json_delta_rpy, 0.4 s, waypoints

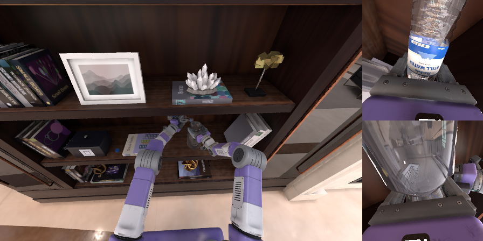R 714 -133 234, 88 47 0, -47 88 0, 85. L 781 -57 278, 82 -58 0, 16 23 96, 66. Camera 55 -4 907, 74 -3 -67, -5 -100 0

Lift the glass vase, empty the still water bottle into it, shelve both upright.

{"right": {"position": {"x": -0.8, "y": 0.3, "z": 2.0}, "rotation": {"roll": 0.0, "pitch": -0.1, "yaw": 0.0}, "grip": 0.80}, "left": {"position": {"x": -0.9, "y": -0.2, "z": 8.5}, "rotation": {"roll": 4.9, "pitch": -3.7, "yaw": -0.2}, "grip": 0.64}}
